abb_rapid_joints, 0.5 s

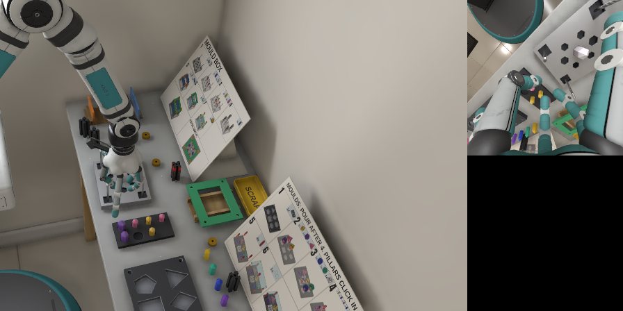R joints -3 29 130 1 21 8, 448 22 121, 0 0 -100, 99 -10 0, 30, tips 0 -23 146, 112 -37 129, 14 19 147, -14 18 147, -112 -36 129. Torso joints 780. Base. Camera 204 -952 1335, 36 60 -72, 92 -36 15
MoveAbsJ [-2.9,29.1,129.9,0.8,20.8,8.1], vmax, fine, tool0;
g_MoveTo 30.0;
Set_thumb [0.0,-22.6,146.2];
Set_index [112.2,-36.7,129.5];
Set_middle [13.6,19.0,147.0];
Set_ring [-13.9,18.4,146.8];
Set_little [-112.3,-36.3,129.3];
Set_torso [780.0];
Set_base [0.0,0.0,0.0];

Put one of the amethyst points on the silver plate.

MoveAbsJ [12.8,32.1,131.3,-0.4,16.5,-6.5], vmax, fine, tool0;
g_MoveTo 29.8;
Set_thumb [0.0,-22.0,146.2];
Set_index [112.5,-36.9,129.1];
Set_middle [14.1,19.1,147.0];
Set_ring [-13.8,18.2,146.7];
Set_little [-112.6,-36.5,128.9];
Set_base [-0.2,-0.2,0.0];
